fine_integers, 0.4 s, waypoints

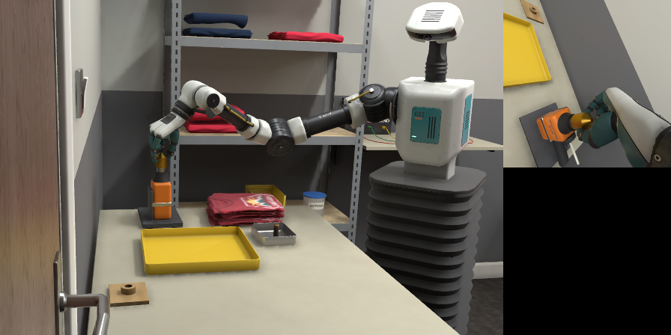R 514 -673 201, -6 -23 -97, 97 -25 0, 17, tips 15 24 124, 16 68 125, 6 43 65, -9 41 58, -21 40 52. Base. Camera 1871 411 539, -85 -48 -20, -50 86 4
51390,-67300,20077,23577,18213,-2852,1706,1458,2352,12421,1572,6777,12536,617,4338,6468,-947,4093,5785,-2119,4031,5231,0,0,0

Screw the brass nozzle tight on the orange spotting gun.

51221,-67521,20074,30047,9694,1113,222,1627,3968,12044,1718,5168,12029,618,4439,6323,-1045,4213,5565,-2110,4107,5140,-14,-13,-1
